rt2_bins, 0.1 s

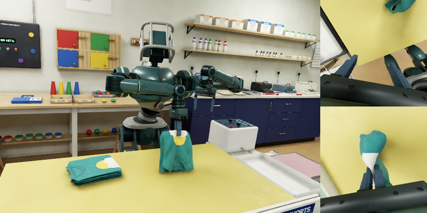R 446 -7 985, 23 -1 -97, -97 -2 -23, 7. L 322 202 1074, 1 0 -100, -58 -82 -1, 80. Base. Camera 1393 -509 1368, -90 37 -23, 37 93 8

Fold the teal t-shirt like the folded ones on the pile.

0 129 125 135 128 126 124 238 128 128 128 128 128 128 69 128 128 128
